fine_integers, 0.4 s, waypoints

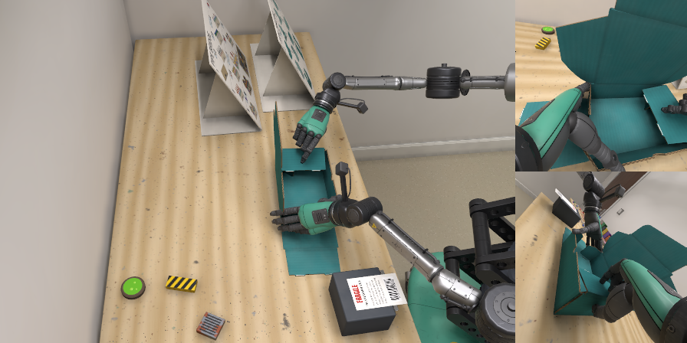R 671 -32 67, 24 38 -89, 8 91 41, 27, tips 10 17 124, 14 75 125, 7 44 70, -10 41 62, -21 39 57. L 633 135 49, 11 -71 -70, -89 -38 24, 96, tips 19 33 112, 27 -143 97, 4 -145 110, -16 -136 106, -28 -104 102. Base. Camera 607 916 1001, 14 -67 -73, -97 -23 2
67138,-3249,6688,1920,28502,5969,2724,961,1693,12376,1421,7470,12535,667,4364,6989,-970,4121,6249,-2103,3943,5689,63280,13457,4936,21053,-12475,6596,9600,1892,3295,11217,2684,-14340,9740,436,-14490,10999,-1597,-13600,10614,-2806,-10438,10222,0,0,0

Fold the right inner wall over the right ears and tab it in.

67230,-3032,5837,1889,28639,5746,1296,1143,2337,12328,1611,6474,12417,667,4354,6961,-981,4107,6171,-2141,3950,5608,63419,13257,4119,21049,-12674,6550,9600,18,2704,11315,2438,-13378,10784,438,-13200,11888,-1629,-13513,10660,-2841,-10412,10247,-10,3,-3
